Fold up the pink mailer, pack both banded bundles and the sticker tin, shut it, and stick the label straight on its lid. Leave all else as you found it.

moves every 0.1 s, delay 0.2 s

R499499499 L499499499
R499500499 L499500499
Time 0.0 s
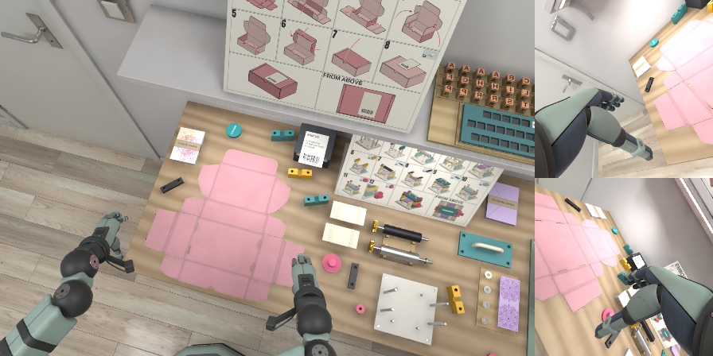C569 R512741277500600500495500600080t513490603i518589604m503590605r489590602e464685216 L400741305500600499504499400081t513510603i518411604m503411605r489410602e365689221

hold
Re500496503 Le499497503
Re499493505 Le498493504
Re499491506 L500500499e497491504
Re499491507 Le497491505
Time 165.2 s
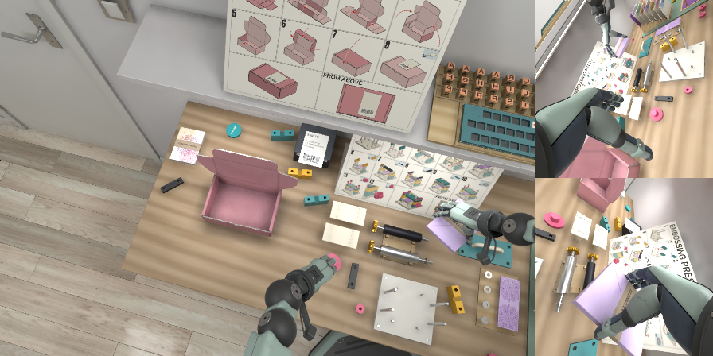C569 R615747311509599489440514579080t513488603i518589604m503589605r490589602e685691271 L522734276500600500421500439081t513510603i518411604m503410605r490410602e480660200

Rt498519504r501495501
hold
hold
hold
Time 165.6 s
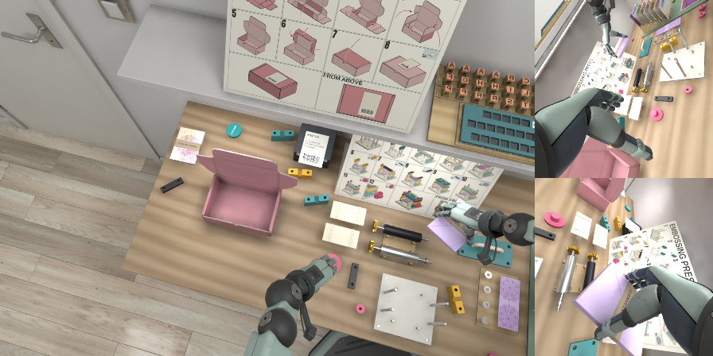C569 R615748311509599488440514579080t512487602i518589604m503589605r490589602e685691271 L522734276500600500421500439081t513510603i518411604m503410605r490410602e480660200

B501504498
B502510495
B503517491
B505523487
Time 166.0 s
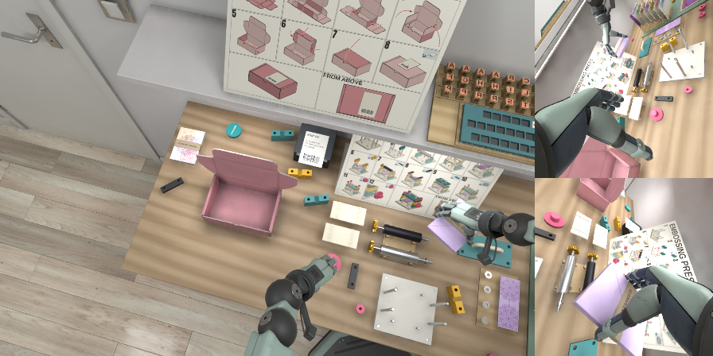C569 R615748311508599488441514579080t512487602i518589604m503589605r490589602e684691271 L522734277500600500420500439081t513510603i518411604m503410605r490410602e478660200

Rt500520504i499490503r500496501 B507530484
B508536480
B509540478
B510546474
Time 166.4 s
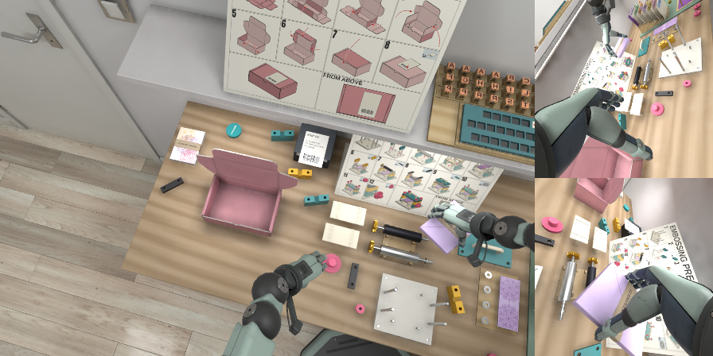C569 R608748310508599488445514582080t512488603i517590604m503589605r490589602e675691266 L513734280500600500418500443081t513510603i518411604m503410605r490410602e467660206

R500499499 B511551472
B512555470
B514559468
B515563465
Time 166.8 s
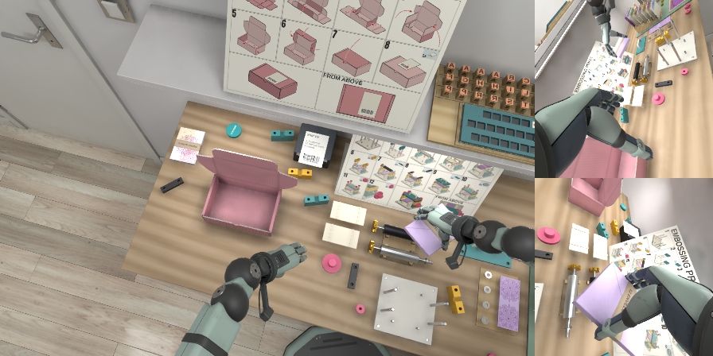C569 R597747308507599488451514586080t512488603i517590604m503589605r490589602e660691259 L500734286500600500413500450081t513510603i518411604m503410605r490410602e447660216

B515565464
B516567463
B517569462
B517570461
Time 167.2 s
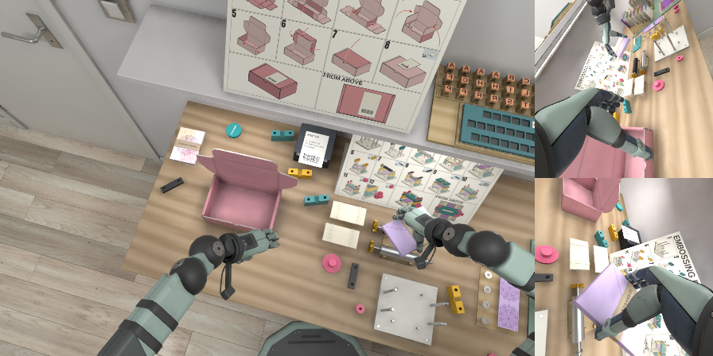C569 R581748308506599487461514591080t512488603i517590604m503589605r490589602e639691252 L482734296500600500409500459081t513510603i518411604m503410605r490410602e423660232

B517570461
B517571460
B517571461
B516569462
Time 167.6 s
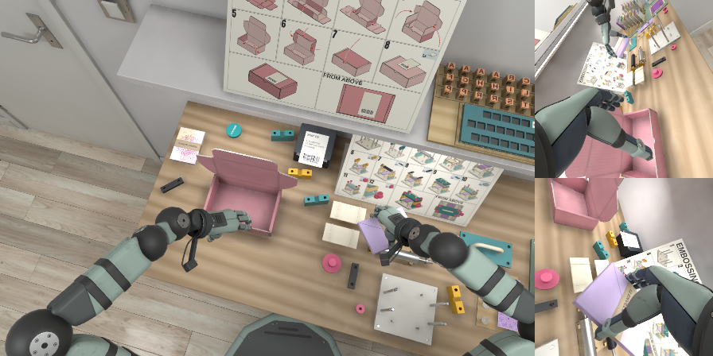C569 R565747309504599486472514595080t512488603i517590604m503589605r490589602e616691247 L465734309500600500405500470081t513510603i518411604m503410605r490410602e399660252

B516567463
B515564464
B514561466
B513557469
